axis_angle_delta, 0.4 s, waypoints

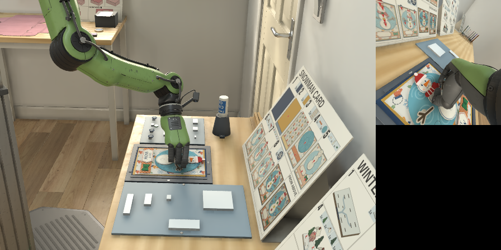R 249 -529 6, -2 -4 -100, -46 -89 4, 8, tips 17 30 106, 18 63 108, 6 43 73, -10 40 65. Base. Camera -396 -1329 645, 57 69 -45, 77 -63 2

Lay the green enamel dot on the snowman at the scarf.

position: 0.0 0.1 0.6; rotation: -0.80 -0.16 0.58 0.8; gripper: 1.1; thumb: 0.0 -0.2 0.0; index: 0.0 0.2 0.0; middle: 0.0 0.0 0.2; ring: 0.0 0.0 0.0
base: 0.0 0.0 0.0
